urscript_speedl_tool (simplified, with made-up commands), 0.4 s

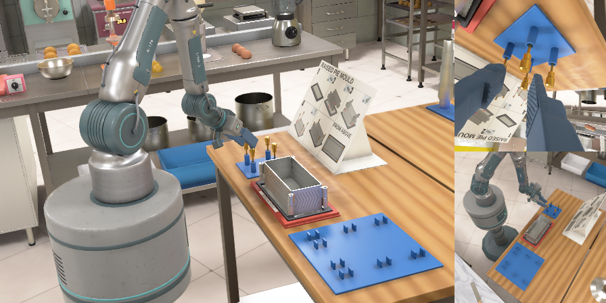R -7 715 1758, 47 70 54, -76 1 65, 32. Camera 830, -3 39 92, 100 8 0

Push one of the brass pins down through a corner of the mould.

speedl(in_tool([0.000, -0.001, 0.027, 0.00, 0.00, 0.00]), a=5)
rq_move(164)
